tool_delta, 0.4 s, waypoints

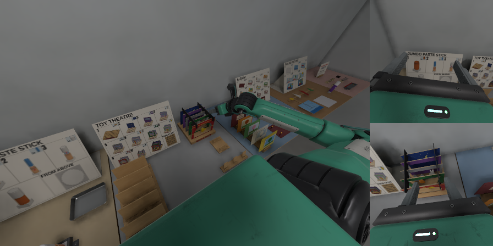R 179 457 550, -36 69 63, 87 1 50, 60. L -655 247 18, -38 29 88, 92 5 39, 110. Base. Head -30 46. Camera 715, 0 72 70, 100 0 0

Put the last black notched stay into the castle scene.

R499502499500500500500 L500500500500500500500 B500500500
